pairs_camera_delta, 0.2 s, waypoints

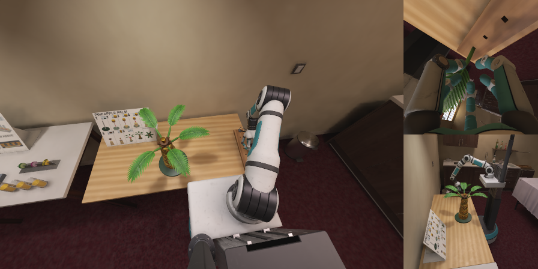R 362 101 1004, 6 93 35, 97 3 -24, 38, tips 0 -27 146, 26 -8 147, 15 22 146, -16 22 147, -26 -9 147. Base. Camera 1788, 0 -55 -83

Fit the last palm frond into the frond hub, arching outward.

position x=+2 y=+20 z=+9 rotation rx=-3.6 ry=+0.4 rz=-0.3 grip=+1 thumb thumb_x=+0 thumb_y=+1 thumb_z=+0 index index_x=+0 index_y=+0 index_z=+0 middle middle_x=+1 middle_y=+0 middle_z=-1 ring ring_x=+0 ring_y=+0 ring_z=+0 little little_x=-1 little_y=+0 little_z=+0 | base forward=+0 left=-1 turn_left=+0.0
